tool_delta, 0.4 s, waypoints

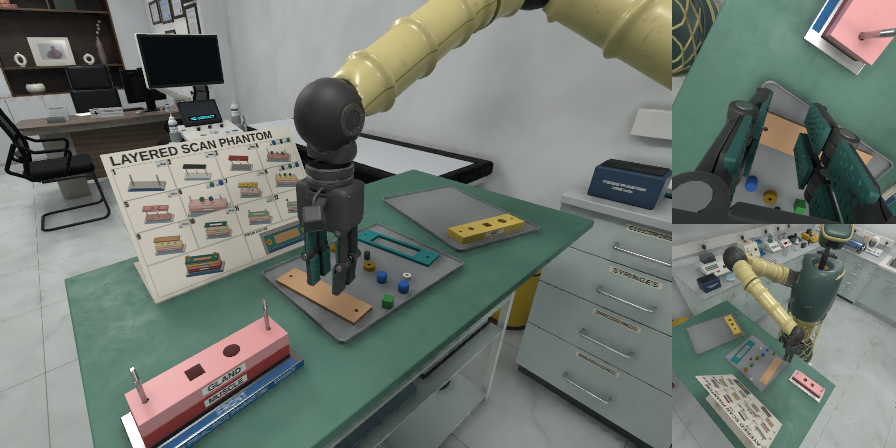R -13 300 441, -2 100 1, -85 -2 53, 32. Camera 431, -1 44 90, 100 2 0

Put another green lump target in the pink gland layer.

R388449574501499481500
